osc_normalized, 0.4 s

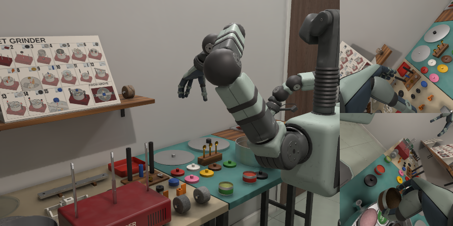R 389 -192 144, -1 2 -100, 22 98 2, 32, tips 13 9 105, 13 69 106, 5 38 53, -8 36 47. L 401 210 369, 0 0 -100, -100 0 0, 81, tips 13 10 103, 18 -89 104, 3 -89 105, -11 -90 102. Base. Camera -404 984 573, 75 -62 -23, -64 -77 -2

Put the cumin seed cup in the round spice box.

[0.045, -0.464, -0.029, 0.002, -0.004, 0.414, 0.59, 0.000, 0.000, 0.000, 0.000, 0.000, 0.000, 0.000, 0.000, 0.000, 0.000, 0.000, 0.000, 0.000, -0.002, 0.000, 0.000, 0.000, 0.000, -1.00, 0.000, 0.000, 0.000, 0.000, 0.000, 0.000, 0.000, 0.000, 0.000, 0.000, 0.000, 0.000, 0.000, 0.000, 0.000]
